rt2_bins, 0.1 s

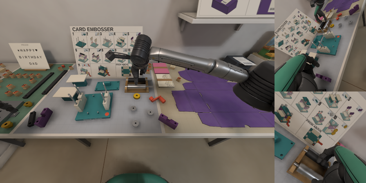R 583 5 79, 0 1 -100, 100 1 0, 41, tips 15 19 125, 23 75 126, 7 75 125, -10 41 66, -22 40 60. L 309 402 152, 0 -1 -100, -80 61 0, 57, tips 15 2 124, 14 -96 125, 6 -44 74, -10 -40 66, -22 -39 60. Base. Head 0 32. Camera 199 0 387, 69 0 -72, 0 -100 0

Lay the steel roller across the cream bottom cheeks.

0 128 127 120 128 128 126 144 128 128 128 128 128 128 128 128 128 128 128 128 128 128 128 128 128 128 128 128 128 101 128 128 128 128 128 128 128 128 128 128 128 128 128 128 128 128 128 128 128 128
